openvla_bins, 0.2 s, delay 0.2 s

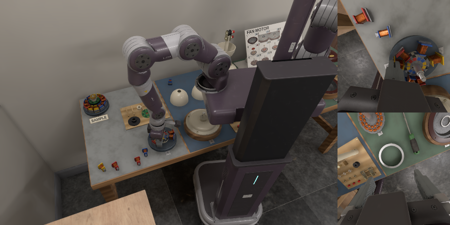R 681 -220 1161, 3 68 73, 100 -8 3, 94. L -45 140 1101, 3 68 74, 17 -73 66, 2. Base. Camera 967, -3 -68 -73

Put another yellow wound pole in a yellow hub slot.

128 128 128 128 128 128 255 128 132 132 128 128 128 0 128 128 128
